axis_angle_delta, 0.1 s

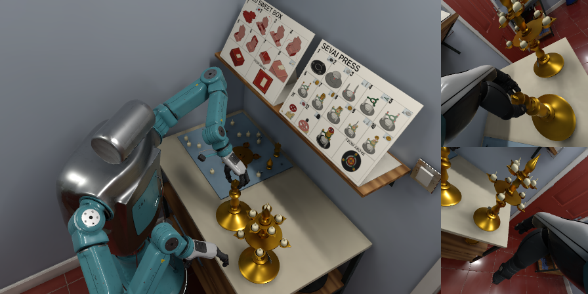R 461 -194 248, 0 0 -100, 90 43 0, 96, tips 15 -12 123, 21 106 124, 4 106 125. L 448 170 226, -1 1 -100, -97 23 1, 28, tips 16 -26 124, 24 -68 126, 6 -68 125. Base. Camera 697 -719 1347, -23 67 -71, 95 32 -1

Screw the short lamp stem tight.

right position: 0.0 0.0 0.0
left position: 0.0 0.0 0.0; rotation: -0.02 -0.01 -1.00 24.0; gripper: 1.3; thumb: -0.1 -0.9 -0.3; index: -0.1 0.5 -0.1; middle: 0.0 0.5 -0.2
base: 0.0 0.0 0.0
